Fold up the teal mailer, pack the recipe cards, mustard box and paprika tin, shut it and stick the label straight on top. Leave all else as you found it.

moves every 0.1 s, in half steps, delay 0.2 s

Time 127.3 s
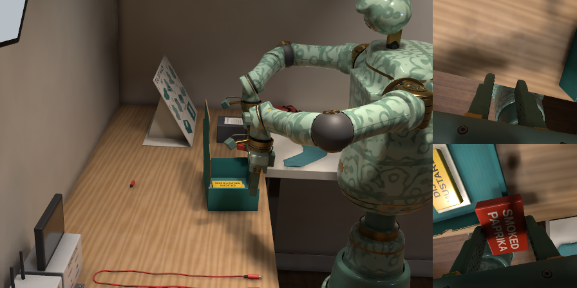C522 R532689709501600500496500600052e562623770 L532683622491600500500500600028e568614559

R453506391500492503500
R470504434
R488500476
hold
hold
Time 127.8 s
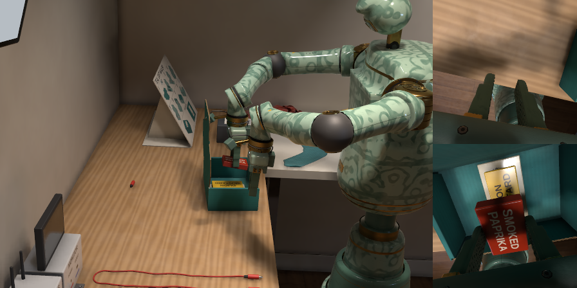C522 R522691684500600501491499600052e554625748 L531683621491600500500500600028e568614559

hold
hold
R485520509500502500500
R473540515
R480556513500502500500
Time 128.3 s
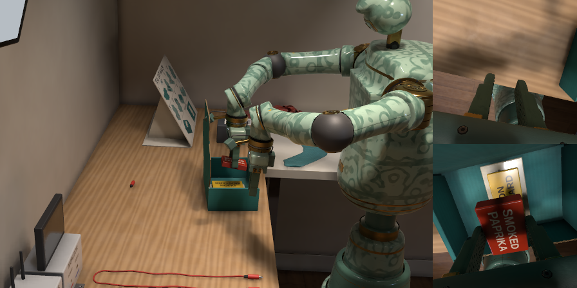C522 R521691685500600500491500600052e554625748 L532683621491600500500500600028e569614559

R494558505
R500548500
R500536500
R500530500
R499526502500500500518
